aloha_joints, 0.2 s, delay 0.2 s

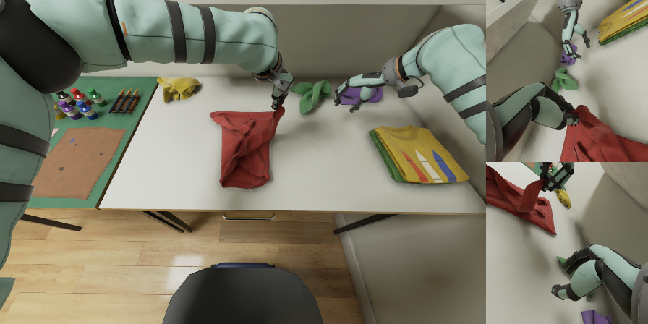R joints 67 68 -30 80 117 -86 0, 635 -317 892, 0 0 -100, 69 72 0, 33, tips 13 16 104, 17 62 106, 3 62 105. L joints 123 32 -95 78 108 -52 46, 605 -99 923, 0 0 -100, -71 70 0, 0, tips 14 -29 105, 18 -42 105, 3 -37 105. Torso joints 132. Base. Head 0 41. Camera 221 -2 1222, 53 0 -85, 0 -100 0
[2.154, 0.558, -1.655, 1.358, 1.877, -0.908, 0.803, 0.00, 0.014, -0.029, 0.105, 0.018, -0.042, 0.105, 0.003, -0.037, 0.105, 1.172, 1.189, -0.518, 1.403, 2.047, -1.504, 0.001, 0.41, 0.013, 0.016, 0.104, 0.017, 0.062, 0.106, 0.003, 0.062, 0.105, 0.132, 0.000, 0.000, 0.000, 0.001, 0.722]

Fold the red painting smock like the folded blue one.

[2.078, 0.659, -1.643, 1.416, 1.847, -0.871, 0.705, 0.00, 0.020, -0.073, 0.076, 0.014, -0.013, 0.087, 0.005, -0.024, 0.095, 1.172, 1.189, -0.518, 1.403, 2.048, -1.504, 0.001, 0.41, 0.013, 0.016, 0.104, 0.017, 0.062, 0.106, 0.003, 0.063, 0.105, 0.132, 0.000, 0.000, 0.000, 0.000, 0.722]
